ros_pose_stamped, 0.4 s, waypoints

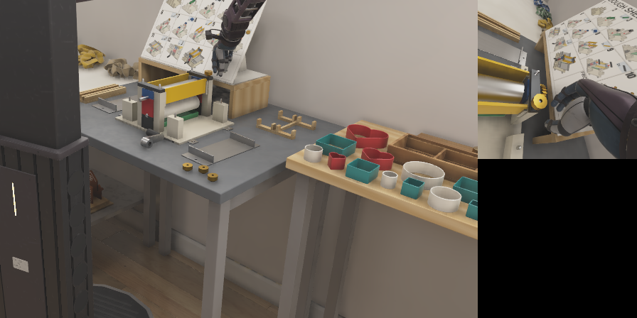R 512 -207 974, 0 -1 -100, 78 63 0, 23, tips 13 21 105, 20 57 106, 5 57 105, -8 33 56, -18 32 50. Base. Camera -1020 -838 1415, 86 30 -40, 36 -93 8
pose: {position: {x: 0.5119, y: -0.2073, z: 0.9742}, orientation: {x: 0.431, y: 0.902, z: -0.003, w: 0.000}}
gripper: {position: 0.0233}
thumb: {thumb_x: 0.0126, thumb_y: 0.0212, thumb_z: 0.1047}
index: {index_x: 0.0198, index_y: 0.0572, index_z: 0.1055}
middle: {middle_x: 0.0048, middle_y: 0.0570, middle_z: 0.1053}
ring: {ring_x: -0.0080, ring_y: 0.0333, ring_z: 0.0555}
little: {little_x: -0.0179, little_y: 0.0325, little_z: 0.0498}
base: {forward: 0.0000, left: 0.0000, turn_left: 0.000}

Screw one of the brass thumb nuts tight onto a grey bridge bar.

pose: {position: {x: 0.5140, y: -0.2005, z: 0.9732}, orientation: {x: 0.432, y: 0.902, z: -0.003, w: 0.000}}
gripper: {position: 0.0238}
thumb: {thumb_x: 0.0125, thumb_y: 0.0211, thumb_z: 0.1046}
index: {index_x: 0.0196, index_y: 0.0576, index_z: 0.1059}
middle: {middle_x: 0.0048, middle_y: 0.0574, middle_z: 0.1054}
ring: {ring_x: -0.0080, ring_y: 0.0340, ring_z: 0.0547}
little: {little_x: -0.0174, little_y: 0.0326, little_z: 0.0491}
base: {forward: -0.0001, left: 0.0001, turn_left: 0.000}
